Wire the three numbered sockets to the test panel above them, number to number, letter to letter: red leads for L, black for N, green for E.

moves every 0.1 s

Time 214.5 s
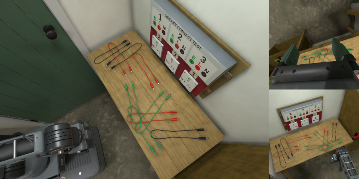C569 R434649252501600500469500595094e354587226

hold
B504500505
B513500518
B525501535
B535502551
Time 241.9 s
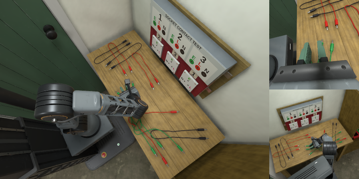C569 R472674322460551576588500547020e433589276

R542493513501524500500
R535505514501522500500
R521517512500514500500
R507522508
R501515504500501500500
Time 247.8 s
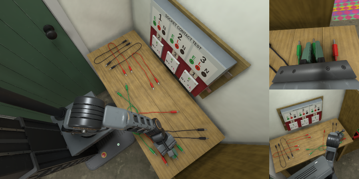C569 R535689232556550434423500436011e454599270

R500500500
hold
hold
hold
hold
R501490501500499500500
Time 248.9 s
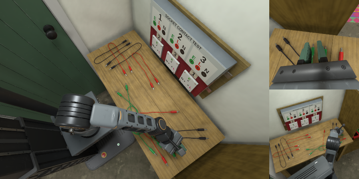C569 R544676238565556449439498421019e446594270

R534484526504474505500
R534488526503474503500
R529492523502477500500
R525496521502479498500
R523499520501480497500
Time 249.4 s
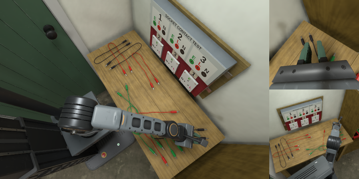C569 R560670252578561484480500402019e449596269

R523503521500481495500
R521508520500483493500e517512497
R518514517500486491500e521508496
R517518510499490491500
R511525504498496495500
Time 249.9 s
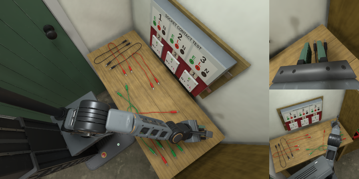C569 R571675261586551507508501400019e459602267

R505516502
hold
R500502500
hold
hold
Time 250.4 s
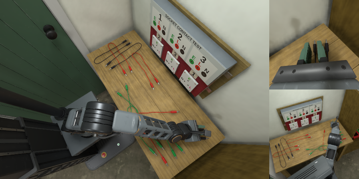C569 R572680262586550507508500400019e462604267

hold
hold
hold
hold
R505507502500499500503
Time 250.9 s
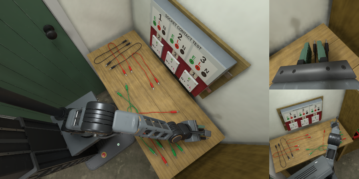C569 R572680262586550507508500400019e462604267

R510514504
R509519503
R504520502
R501516501
R500511500
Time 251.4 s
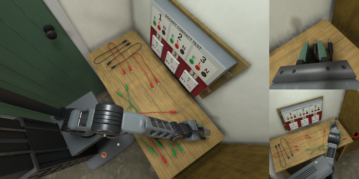C569 R575689263586550508509500400022e468610267

R500505499
hold
hold
R500503500500500501477
hold
hold
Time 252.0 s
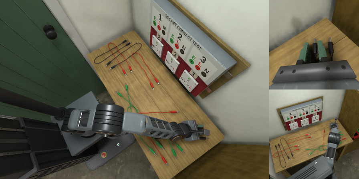C569 R575690263586550508509500400022e468610267

hold
hold
hold
hold
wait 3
R499491499
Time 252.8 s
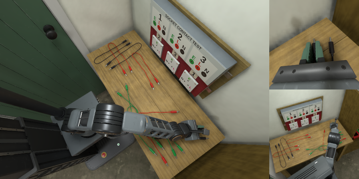C569 R575690264586550508510500400011e468610267

R497478503500499501500
R490465515500496500500
R481461528500492500500
R473461538500489500500
R468463545500487500500
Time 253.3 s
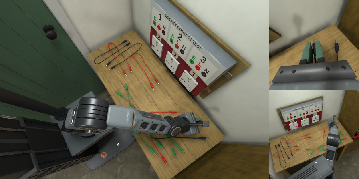C569 R567672274585550517520500402011e455599270

R465467550500486500500
R464469552501486500500
R464471553501486500500
R465473553500486500500
R470479549500487501500
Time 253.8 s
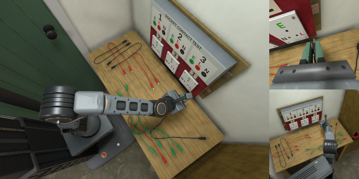C569 R547655301578550538544499410011e435589275

R477487543500488501500
R489499531501492500500
R499508519501496500500
R502508509500498500500
hold
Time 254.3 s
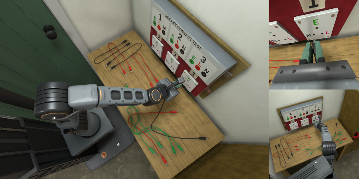C569 R541655315573550547554500416011e432589277

hold
hold
hold
R502500500
R505501501
R506501502
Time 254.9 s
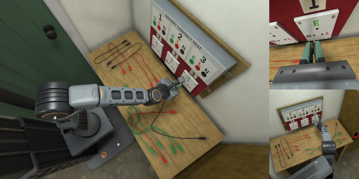C569 R542655316573550547555500416011e433589278

R505500502
R505500502500501500500
R505500503
R505500503
R505500503
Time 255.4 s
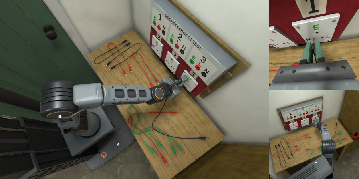C569 R545655317573550547554500416011e436590278

R505500503
R505499503500500500500
R506499503
R507499504
R508499504
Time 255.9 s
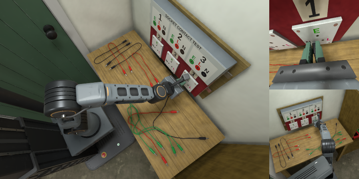C569 R547655319573551547554500416011e438590279

R508499504
R509499504501500498500
R510498505
R512498506
R513498507
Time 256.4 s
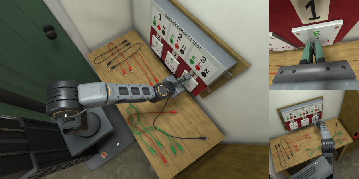C569 R549655319572551547554500416011e439591280

R513498507
R501500500500500499500
hold
hold
hold
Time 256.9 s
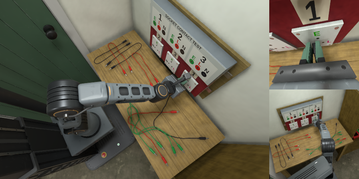C569 R548655319573550547554500416011e439591280

hold
hold
R500500500
hold
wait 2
R500500500500500500510
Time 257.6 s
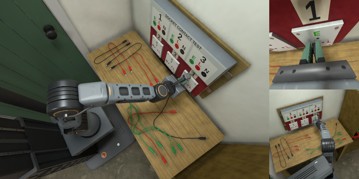C569 R548655319573550547554500416011e439591280

R500500500500500500507
hold
hold
hold
hold
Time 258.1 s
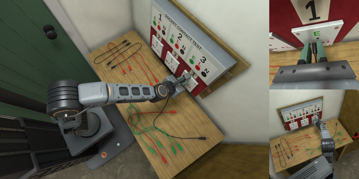C569 R548655319573550547554500416018e439591279

hold
hold
R494490496500502500500
R488480494500505500500
R482479496500512500500
R480485501500520500500
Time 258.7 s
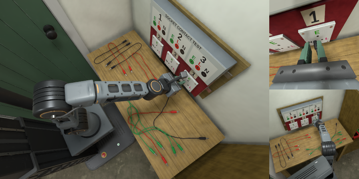C569 R543648317579550537542500409018e431588278

R479494508499525500500
R479504513499528501500
R481510517500529500500
R481515518500529501500
R481518519500529500500
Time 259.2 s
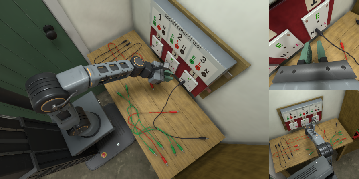C569 R531651325586551492491500400018e426588284

R481520520499529500500
R481521520499529500500
R481522520500529500500
R482524520500529500500
R482526520499529500500
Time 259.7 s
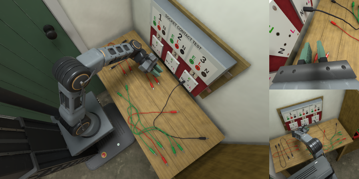C569 R521664337569550448440500420018e437596303

R486529518499527500500
R490531514500523500500
R496531507500515500500
R501526501500507500500
R502515498
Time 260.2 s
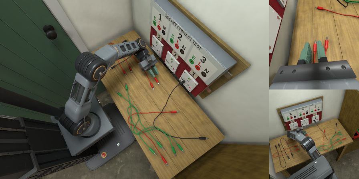C569 R517679341551550430419500442018e447611319

hold
hold
hold
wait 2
R505506496500502500504
R509513493500505500500
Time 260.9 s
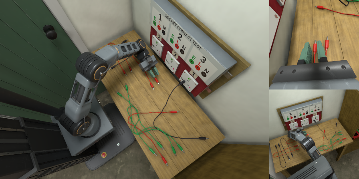C569 R518680341550550430418500442018e448612319

R508519494499506500500
R504521497499505500500
R501518499
R500512499
R500506500
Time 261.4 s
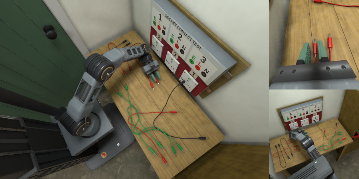C569 R520690339545550426415500448022e452618322

hold
hold
R500502500500500501478
hold
hold
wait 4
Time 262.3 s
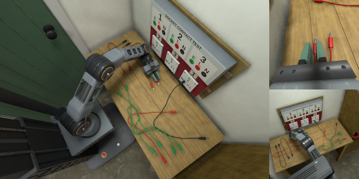C569 R521690339545549426415500448013e452619322

hold
hold
hold
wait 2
R496492498500499500500
R493481498500496500500
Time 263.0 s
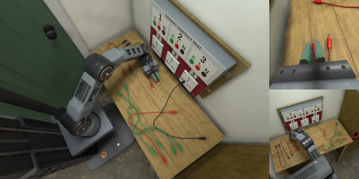C569 R520687339546549427415500447012e452617322

R490473501500489499500
R489472504500482499500
R489473508500476499500
R492475512500473500500
R494477514500473500500
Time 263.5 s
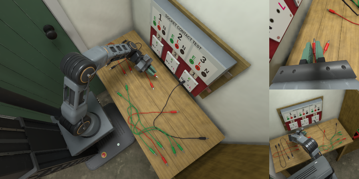C569 R514673343572549451443501418012e439602312

R495478515500473499500
R495479516500472499500
R496480517500472500500
R496480517500472500500
R496481517500473500500
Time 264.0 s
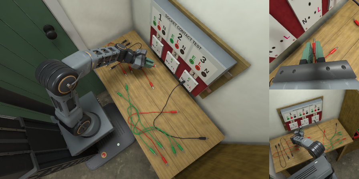C569 R512662352588548494493501400012e428592298

R496481518500472500500
R497482518500472500500
R498484518500472500500
R498486518500473500500
R500491517500477500500
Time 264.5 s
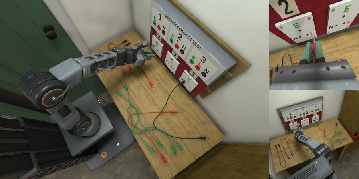C569 R510653362579548538543500410012e422588287

R502497515500482500500
R504505510500489501500
R505509506
hold
hold
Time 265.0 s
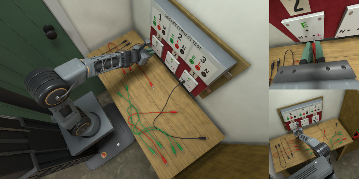C569 R511655366573549548555500416012e425588288

hold
R500501500
hold
R500500500
hold
R502499501
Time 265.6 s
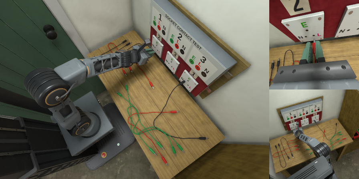C569 R511655366573548548555501416012e425588288

R504500503499499500500
R505500503499499501500
R505500503
R505500503
R505500503
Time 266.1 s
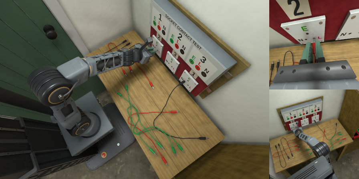C569 R514655368572549548555500417012e427589290

R505500503
R505500503
R505499503
R506500503
R506499504
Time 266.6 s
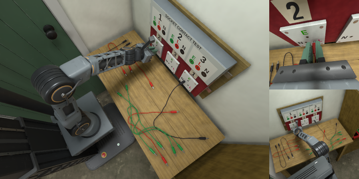C569 R516655369572550548555500417012e428590291

R507499504
R508499505501500499500
R509499505501500498500
R510499506
R510498506
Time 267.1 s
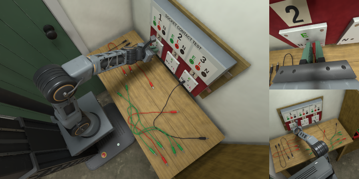C569 R517655370572550548556500417012e430590292

R512498507501501498500
R502501501500500500500
R501500501
hold
hold
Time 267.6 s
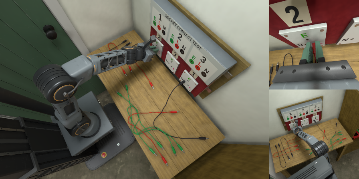C569 R517655370572550548556500417012e429590292

hold
hold
R500500500
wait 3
R500500500500500500510
R500500500500500500507
hold
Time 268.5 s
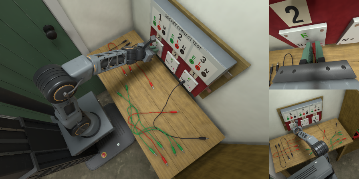C569 R517655370572550548556500417012e429590292

hold
hold
hold
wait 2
R494493496500498500500
R487486494499494500500
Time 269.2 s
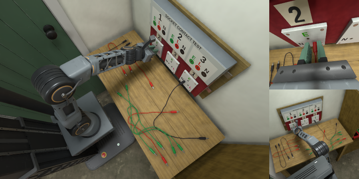C569 R515653369571550550558500418019e428589291

R481483494499487501500
R478486496498480502500
R475490499498474502500
R473495502499471502500
R474499506500470501500
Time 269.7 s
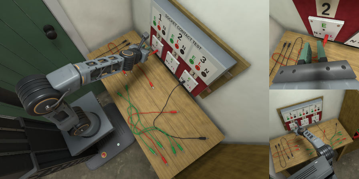C569 R502647368542553573587500450019e421587282

R474501507500470501500
R474504507500470501500
R475505507501470500500
R475506508501470500500
R474508507500470501500
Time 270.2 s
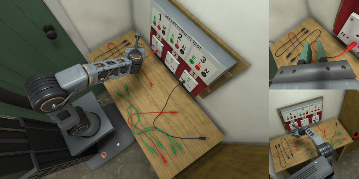C569 R488650371496553585600500505019e426588284

R473510507500470501500
R474510507500470501500
R474511507500470501500
R474511507501470501500
R475511506501470501500
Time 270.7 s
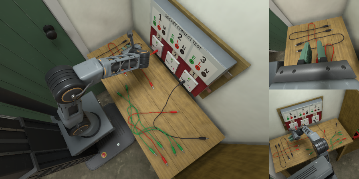C569 R473655374450553569581501558019e436592292

R475511506500470501500
R474511506500471501500
R475512505501471501500
R476512505501470501500
R477512505500470501500
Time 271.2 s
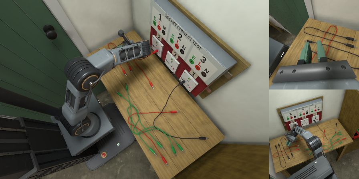C569 R459662377420552531537501593019e444600305

R477513504500471501500
R477514504501471501500
R477515504501471501500
R478516504501471500500
R480518502500473500500
